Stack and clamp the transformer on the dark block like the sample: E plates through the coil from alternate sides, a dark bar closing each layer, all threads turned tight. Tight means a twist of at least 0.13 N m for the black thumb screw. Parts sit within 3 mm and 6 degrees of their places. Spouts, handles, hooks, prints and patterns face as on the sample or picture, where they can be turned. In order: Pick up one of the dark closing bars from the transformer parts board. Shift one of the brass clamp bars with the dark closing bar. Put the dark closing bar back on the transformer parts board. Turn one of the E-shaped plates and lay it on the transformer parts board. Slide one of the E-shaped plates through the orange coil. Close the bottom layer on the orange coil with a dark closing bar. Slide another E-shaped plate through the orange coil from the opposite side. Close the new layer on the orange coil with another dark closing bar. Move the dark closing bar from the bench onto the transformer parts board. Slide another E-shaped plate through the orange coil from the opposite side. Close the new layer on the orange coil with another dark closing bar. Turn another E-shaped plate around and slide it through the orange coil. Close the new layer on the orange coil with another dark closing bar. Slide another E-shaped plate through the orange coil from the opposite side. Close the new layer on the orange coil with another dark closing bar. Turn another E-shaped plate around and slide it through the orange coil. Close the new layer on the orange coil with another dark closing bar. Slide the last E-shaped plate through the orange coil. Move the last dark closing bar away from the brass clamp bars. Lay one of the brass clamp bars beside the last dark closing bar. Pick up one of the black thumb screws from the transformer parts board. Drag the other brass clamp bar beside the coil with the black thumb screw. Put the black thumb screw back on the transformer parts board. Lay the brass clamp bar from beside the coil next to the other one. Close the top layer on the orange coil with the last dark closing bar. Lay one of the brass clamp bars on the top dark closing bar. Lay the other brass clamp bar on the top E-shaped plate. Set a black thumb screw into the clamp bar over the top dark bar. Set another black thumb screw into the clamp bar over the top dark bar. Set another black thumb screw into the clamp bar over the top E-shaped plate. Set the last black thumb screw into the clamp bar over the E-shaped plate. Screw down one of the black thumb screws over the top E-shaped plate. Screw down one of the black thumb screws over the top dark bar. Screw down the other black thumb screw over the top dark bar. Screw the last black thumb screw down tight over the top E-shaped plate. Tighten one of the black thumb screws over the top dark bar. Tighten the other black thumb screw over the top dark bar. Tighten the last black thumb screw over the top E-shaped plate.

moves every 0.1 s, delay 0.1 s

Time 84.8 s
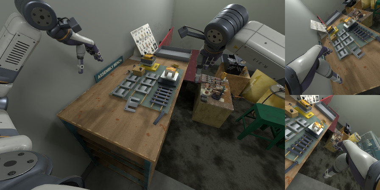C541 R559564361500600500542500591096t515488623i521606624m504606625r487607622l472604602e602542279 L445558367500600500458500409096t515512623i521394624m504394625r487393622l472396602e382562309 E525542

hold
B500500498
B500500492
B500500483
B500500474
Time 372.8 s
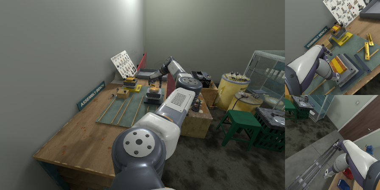C531 R642569246500600500599500512096t515488623i521606624m504606625r487607622l472604602e595547166 L524600455498600508589505455048t515497624i515411625m506457575r490460567l479461560e544557356 E583531

L512493500484524510500t500487500i500512500
L512494495484526512500t500489500i500512500
L514494493484527514500t500491500i500512500
L515494494486526516500t500491500i500505500
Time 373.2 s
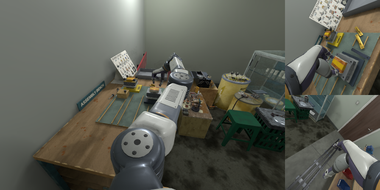C531 R642569246500600500599500512096t515488623i521606624m504606625r487607622l472604602e595547166 L528597454483598488569503428026t515482624i515426625m506457574r490460567l479461560e538554360 E583531

L513494496488526518500t500492500i500505500e511500495
L514495499489526519500t500497499i500506499m500500499r500500499l500500499e513502491
L516495502491527519500t500497500i500503500m500499500l501500500e513504492
L518496506493527520500t500496499i500505499l500500499e512507491
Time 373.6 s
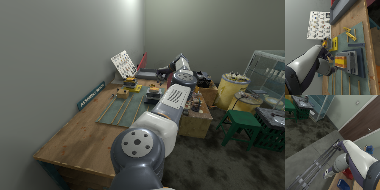C531 R642569246500600500599500512096t515488623i521606624m504606625r487607622l472604602e595547166 L533594453453587483537501407013t515473624i515434625m506457574r490460566l479461560e541555358 E583531

L519497509495526520500t500499500i500499500m500500501l500500501
L521496513498526521500
L522496516500526521500
L524496518502526521500
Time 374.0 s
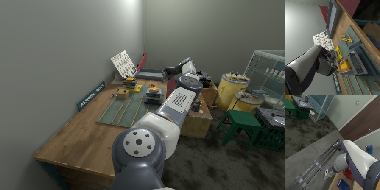C531 R642569246500600500599500512096t515488623i521606624m504606625r487607622l472604602e595547166 L540591457426567500498499400010t515471624i516436625m506456575r490460566l478461560e546558355 E583531

L526496521504527521500
L524499520505524519500l500500499
L520504516505519515500
L514506510503513509500
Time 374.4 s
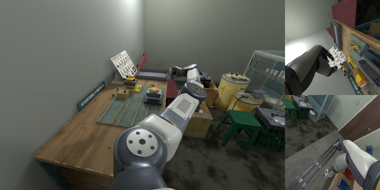C531 R642569246500600500599500512096t515488623i521606624m504606625r487607622l472604602e595547167 L549589466415542532463497407011t515472624i516435625m506457575r490460566l478461560e549565353 E583531

L506503505
hold
L499500500501500500500l501500500
hold
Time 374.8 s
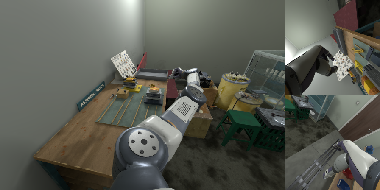C531 R642569246500600500599500512096t515488623i521606624m504606625r487607622l472604602e595547166 L553590469417534543453496412011t515472624i516435625m506457575r490460566l478461559e549567352 E583531

hold
hold
hold
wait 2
L500500501
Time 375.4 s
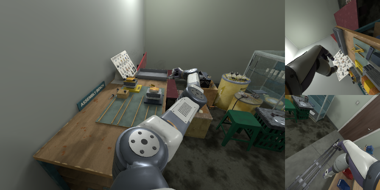C531 R642569246500600500599500512096t515488623i521606624m504606625r487607622l472604602e595547166 L553590469417534543453497412011t515472624i516435625m506457575r490460566l479461559e549568352 E583531

hold
hold
hold
R500501500 L499501500
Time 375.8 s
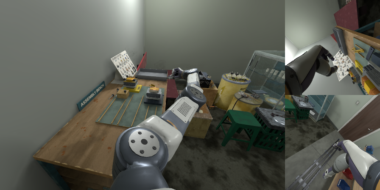C531 R642569246500600500599500512096t515488623i521606624m504606625r487607622l472604602e595547166 L553590469417534543453497412011t515472624i516435625m506457575r490460566l479461559e549568352 E583531

R500506500e500505500 L499505500e502504498
R500512500e500512500 L500512500e502511499
R500518500e500519500 L501518500e501518499
R501523500e500523500 L501524500e500522500
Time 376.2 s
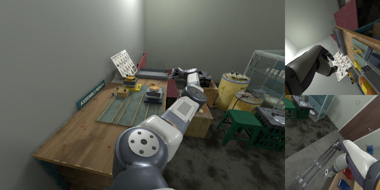C531 R642569246500600500599500512096t515488623i521606624m504606625r487607622l472604602e595546166 L553590469417534543453497412011t515472624i516435625m506457575r490460566l479461559e549566352 E583531

R500528500e500525499 L500528500e499525500
R500527500e500524499 L500527500e499525501
R500525500e500523500 L500524500e499523501
R500521500e500521500 L500521500e500521500
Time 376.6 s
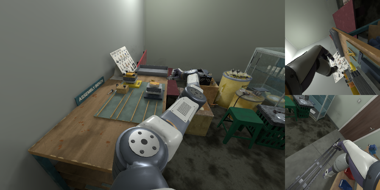C531 R642570246500600500599500512096t515488623i521606624m504606625r487607622l472604602e595546166 L553592469417534543453496412011t515472624i516435625m506457575r490460566l479461559e549567352 E583531

R500521500e500521500 L500521500e500521500
R500521500e500522500 L500521500e500522500
R500521500e500522500 L500521500e500522500
R500521500e500521500 L500521500e500521500
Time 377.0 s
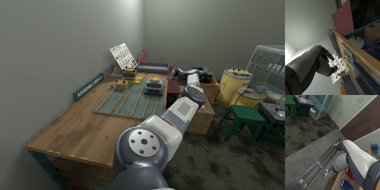C531 R642570246500600500599500512096t515488623i521606624m504606625r487607622l472604602e595546166 L553592469417534543453497412011t515472624i516435625m506457575r490460566l479461559e549567352 E583531

R500521500e500521500 L500522500e500521500
R500522500e500522500 L500522500e500522500
R500522500e500523500 L500522500e500522500
R500521500e500522500 L500521500e500521500
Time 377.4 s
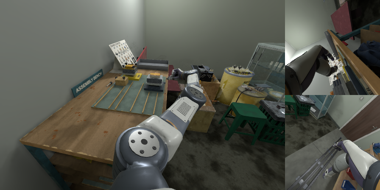C531 R642570246500600500599500512096t515488623i521606624m504606625r487607622l472604602e595546166 L553592469417534543453497412011t515472624i516435625m506457575r490460566l479461559e549567352 E583531

R500520500e500520500 L500520500e500520500
R500517500e500518501 L500516500e501519499
R500511500e500514501 L500511500e502515499
L500505500
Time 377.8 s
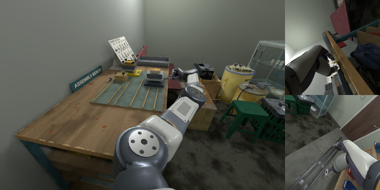C531 R642570246500600500599500512096t515488623i521606624m504606625r487607622l472604602e595546166 L553591469416534543453497412011t515472624i516435625m506457575r490460566l479461559e549567352 E583531

hold
hold
hold
hold
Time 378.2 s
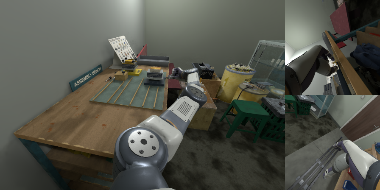C531 R642568246500600500599500512096t515488623i521606624m504606625r487607622l472604602e595546166 L553590469417534543453497412011t515472624i516435625m506457575r490460566l479461559e549567352 E583531

L498503501502501500500
R500501500 L494505502504502499500
L493505503503502499500
L494503504
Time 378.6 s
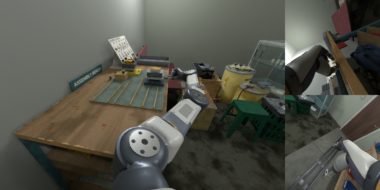C531 R642569246500600500599500512096t515488623i521606624m504606625r487607622l472604602e595547166 L551591470418533546451500413011t515472624i516435625m506457575r490460566l479461559e551570350 E583531

L496501504
L497500504
L498501505
L497501506
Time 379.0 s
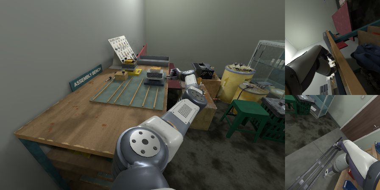C531 R642569246500600500599500512096t515488623i521606624m504606625r487607622l472604602e595547167 L550592472418533546451500413011t515472624i516435625m506457575r490460566l479461559e550570351 E583531

L497501505
L496500504
L497500502t501499501
hold
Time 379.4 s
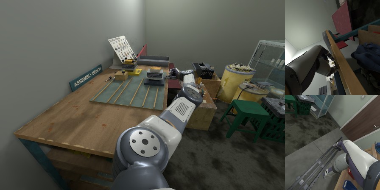C531 R642569246500600500599500512096t515488623i521606624m504606625r487607622l472604602e595547166 L549592473418533546451500413011t515472624i516435625m506457575r490460566l479461559e546569354 E583531

Lt501497500i500502500m500500499
Lt500496499i500504499m500500497r500499498l500500498
L499501501i500505499r500500497
Li500502499m500500497l500500497
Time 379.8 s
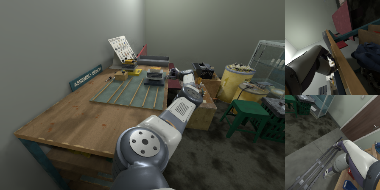C531 R642569246500600500599500512096t515488623i521606624m504606625r487607622l472604602e595547166 L548592474418533546451500413007t515469624i516438625m506456573r490460565l479461558e546569354 E583531

Lt501501500i500499500m500500498r500499498
R500500500 L499500501m500500499r500499500l501500500
L498501502i500499501m500500501r500499501l500500501
Lr500500502l500500502
Lt500501500i499498500
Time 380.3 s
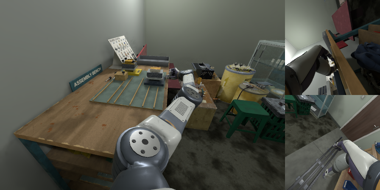C531 R642569246500600500599500512096t515488623i521606624m504606625r487607622l472604602e595547166 L548592474418533546451500413008t515470624i516437625m506456571r490459563l479461557e546569354 E583531

L499501501500501500500m500500501
Li500499500
hold
Lt500499500i500501500
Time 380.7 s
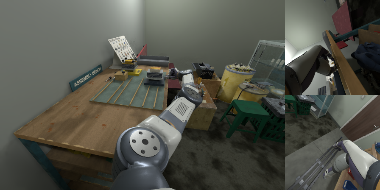C531 R642569246500600500599500512096t515488623i521606624m504606625r487607622l472604602e595547166 L548592474418533547450500413009t515470624i515436625m506456573r490459564l478461558e546569354 E583531

Lt500497500i500504500m500500499
Lt501496499m500500498r500500498l501500498
Li501504499m500500497r500500497
Li501504499m500500497
Lt501497500r500499498l500499498
hold
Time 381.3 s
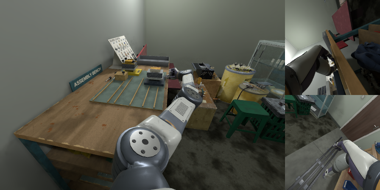C531 R642569246500600500599500512096t515488623i521606624m504606625r487607622l472604602e595547166 L548592474418533547450500413006t515469624i516438625m507456569r490460562l479461556e546569354 E583531

hold
Lt501496499i500505499m500500499
Lt501495499r500500499l500500499
L501500500t501494498i501506498m500500498r500500498
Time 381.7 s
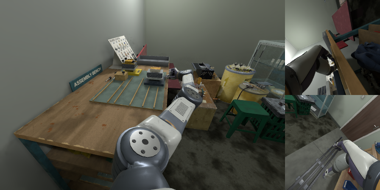C531 R642569246500600500599500512096t515488623i521606624m504606625r487607622l472604602e595547166 L548592474418533547450500413006t515468624i515438625m507456568r490459561l479460555e546569354 E583531

L502500499t501493498i501507498m500499498r500499498l500500498
L503500499m500500497r500499498l500499498
L505500498t501496499i500504499m500500499
L506500496i500503499r499500500l501500501
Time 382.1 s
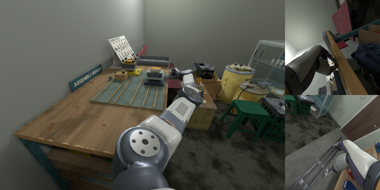C531 R642569246500600500599500512096t515488623i521606624m504606625r487607622l472604602e595547166 L548591474418533547450500413005t514468624i516439625m507456566r490458559l478459553e546569354 E583531

L508501495m500500502r500501501
L508501494r500501502
L508501494
L506500495
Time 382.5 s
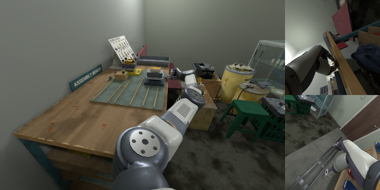C531 R642569246500600500599500512096t515488623i521606624m504606625r487607622l472604602e595547166 L551592472418533547450500413005t514468624i515439625m507456567r490459560l479459554e549570352 E583531

L504500497i501505499
Li501504499
hold
hold
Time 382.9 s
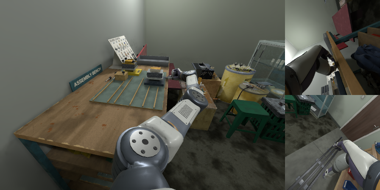C531 R642569246500600500599500512096t515488623i521606624m504606625r487607622l472604602e595547166 L552592471418533547450500413005t514468624i516439625m507456567r490459560l479459554e550570351 E583531

L501501499i500503499
L503501498
L504501497
hold
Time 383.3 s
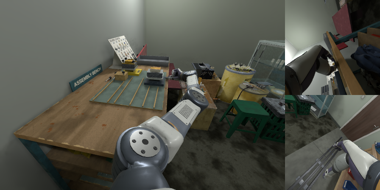C531 R642569246500600500599500512096t515488623i521606624m504606625r487607622l472604602e595547166 L553592470418533547450500413005t514468624i516439625m507456567r490459560l479459554e551571350 E583531

hold
hold
Lt502498500
Lt501499500i500501500
